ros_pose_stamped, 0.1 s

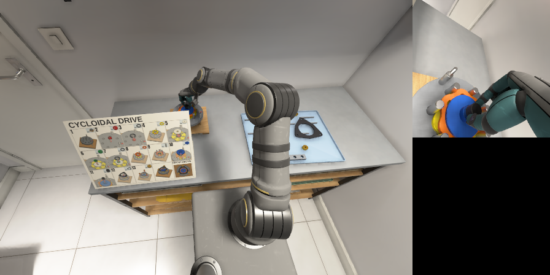R 570 186 126, 0 0 -100, 61 79 0, 6, tips 12 27 104, 13 53 105, 5 38 53. Base. Head -6 57. Camera 10 152 690, 55 -6 -83, -10 -99 0
pose: {position: {x: 0.5701, y: 0.1856, z: 0.1262}, orientation: {x: 0.324, y: 0.946, z: -0.001, w: 0.001}}
gripper: {position: 0.0059}
thumb: {thumb_x: 0.0125, thumb_y: 0.0271, thumb_z: 0.1044}
index: {index_x: 0.0132, index_y: 0.0533, index_z: 0.1051}
middle: {middle_x: 0.0054, middle_y: 0.0378, middle_z: 0.0528}
base: {forward: 0.0000, left: 0.0000, turn_left: 0.000}
head: {pan: -0.103, tilt: 0.987}

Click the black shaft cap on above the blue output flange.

pose: {position: {x: 0.5701, y: 0.1862, z: 0.1247}, orientation: {x: 0.324, y: 0.946, z: -0.001, w: 0.001}}
gripper: {position: 0.0000}
thumb: {thumb_x: 0.0175, thumb_y: 0.0561, thumb_z: 0.0914}
index: {index_x: 0.0182, index_y: 0.0253, index_z: 0.0921}
middle: {middle_x: 0.0054, middle_y: 0.0379, middle_z: 0.0527}
base: {forward: 0.0001, left: 0.0002, turn_left: 0.000}
